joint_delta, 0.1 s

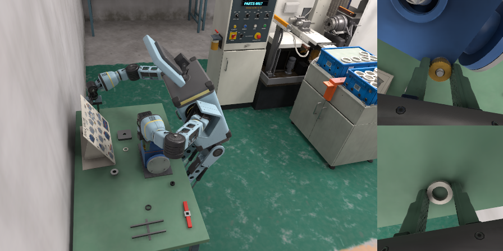R joints 102 39 -94 50 -90 75 -78, 624 -413 13, 0 -1 -100, 100 -1 0, 33. L joints 136 53 -110 135 98 -79 98, 353 205 175, 0 -1 -100, -32 95 -1, 29. Torso joints 427. Base. Camera 549 1441 1357, -26 -73 -63, -96 28 8

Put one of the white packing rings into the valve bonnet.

R502502500503500501501468 L497502507503498496243494 T499 B500500500
